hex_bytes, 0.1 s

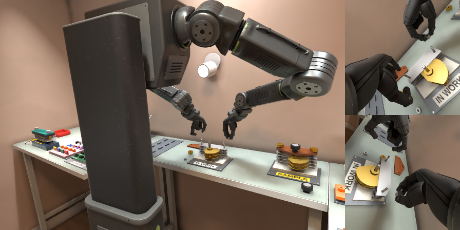R 238 308 908, 1 100 0, -40 0 92, 7, tips 12 29 104, 20 49 105, 6 49 105, -8 36 48, -18 35 43. L 102 297 938, -2 100 2, -70 0 -72, 28, tips 13 -11 91, 13 -68 92, 5 -37 62, -8 -34 55, -18 -33 50. Base. Camera 425, -2 20 98, 100 8 0

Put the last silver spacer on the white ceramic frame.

82C8057E5800800800FFF80080080080080080080080080080080080080080080078386A8CD804819843A64800800800800800800800800800800800800800800800800800800
